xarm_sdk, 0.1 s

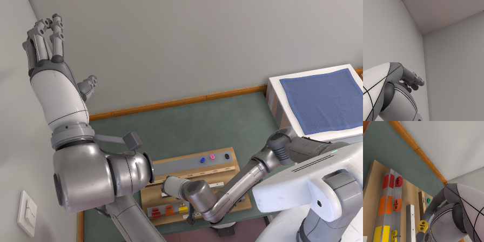R 555 -44 63, 26 -34 -90, 90 42 10, 9, tips 17 33 122, 19 68 124, 7 48 69, -11 45 61. L 504 148 852, 77 -62 -17, -35 -19 -92, 104, tips 9 10 133, 25 -112 135, 6 -113 135, -11 -113 131. Base. Camera -7 313 1235, 52 -39 -76, -66 -75 -8
right.set_servo_cartesian([555.3, -43.8, 63.2, 174.0, 24.7, 112.6])
right.set_gripper_position(77)
right.move_thumb(16.7, 32.6, 122.3)
right.move_index(18.6, 68.4, 124.0)
right.move_middle(6.9, 48.0, 69.1)
right.move_ring(-10.7, 45.5, 61.5)
left.set_servo_cartesian([503.7, 147.7, 852.2, -100.4, -21.2, -125.3])
left.set_gripper_position(850)
left.move_thumb(8.8, 9.9, 133.1)
left.move_index(24.9, -112.4, 134.9)
left.move_middle(6.5, -112.6, 135.3)
left.move_ring(-11.3, -113.2, 131.3)
base.move(0.0, 0.0, 0.0)

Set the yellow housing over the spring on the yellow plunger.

right.set_servo_cartesian([534.1, -36.1, 62.9, 173.1, 40.3, 128.7])
right.set_gripper_position(0)
right.move_thumb(16.7, 37.2, 121.1)
right.move_index(19.1, 63.6, 122.5)
right.move_middle(6.9, 48.0, 69.0)
right.move_ring(-10.7, 45.5, 61.4)
left.set_servo_cartesian([503.7, 147.6, 852.4, -100.4, -21.2, -125.3])
